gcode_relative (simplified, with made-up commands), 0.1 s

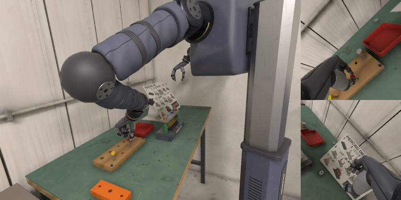R 500 -251 1113, 0 -1 -100, 77 64 0, 39, tips 15 20 124, 21 74 125, 4 74 126, -12 75 122, -28 76 109. L 334 311 889, 0 0 -100, -97 -25 0, 0, tips 15 -36 124, 16 -60 125, 7 -44 67, -10 -40 59, -21 -40 53. Base. Camera -240 598 1206, 78 -59 -21, -62 -78 -8

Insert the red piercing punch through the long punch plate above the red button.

T2 G91 G1 X0.9 Y-0.5 Z14.0
T2 M100 (middle) 0.0 -0.1 -1.4
T2 M100 (little) -0.2 -0.4 -1.1
